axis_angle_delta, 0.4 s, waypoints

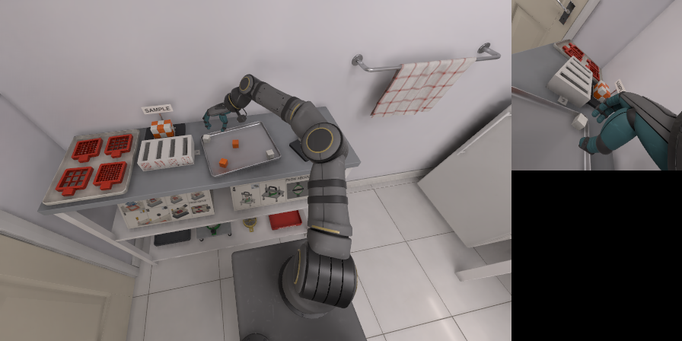R 609 189 79, 4 18 -98, 31 93 18, 38, tips 13 14 105, 18 65 105, 3 65 106. Base. Camera 12 145 596, 58 -11 -81, -18 -98 0

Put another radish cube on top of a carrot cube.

position: 1.2 4.7 -1.3; rotation: 0.34 -0.26 0.90 3.8; gripper: 3.8; thumb: 0.0 0.1 0.0; index: 0.0 0.0 0.1; middle: 0.0 0.0 0.0
base: 0.0 0.0 0.0
